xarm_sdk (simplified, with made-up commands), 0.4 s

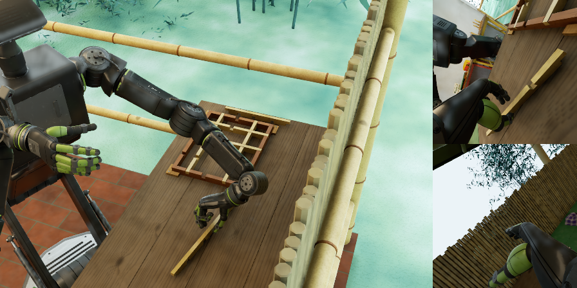R 449 -26 1297, 49 86 -11, 87 -47 15, 96, tips 15 -12 123, 21 106 124, 4 106 125, -13 107 122, -28 104 102. L 502 244 820, 9 -42 -90, 98 22 -1, 25, tips 15 -27 124, 24 -67 125, 7 -67 125, -9 -40 65, -21 -39 59. Base. Camera 1230 -379 1998, -55 50 -66, 69 72 -3
right.set_servo_cartesian([449.4, -25.8, 1297.0, 127.1, -79.2, 113.8])
right.set_gripper_position(850)
right.move_thumb(14.9, -12.0, 123.1)
right.move_index(21.1, 105.6, 124.2)
right.move_middle(3.9, 106.3, 125.3)
right.move_ring(-12.5, 106.7, 121.6)
right.move_little(-28.1, 104.4, 102.2)
left.set_servo_cartesian([501.9, 243.5, 820.2, -179.4, 25.6, 103.0])
left.set_gripper_position(226)
left.move_thumb(15.1, -26.7, 123.9)
left.move_index(24.0, -67.2, 125.5)
left.move_middle(6.6, -67.2, 125.0)
left.move_ring(-9.5, -40.1, 65.5)
left.move_little(-21.3, -38.5, 59.3)
base.move(0.0, 0.0, 0.0)

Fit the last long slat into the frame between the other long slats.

right.set_servo_cartesian([449.2, -25.6, 1297.1, 126.6, -79.2, 114.2])
left.set_servo_cartesian([503.3, 243.2, 801.3, -179.7, 25.5, 103.1])
left.move_thumb(15.0, -26.8, 123.9)
left.move_middle(6.7, -67.9, 125.0)
left.move_ring(-9.5, -40.2, 65.5)
left.move_little(-20.7, -38.0, 58.9)
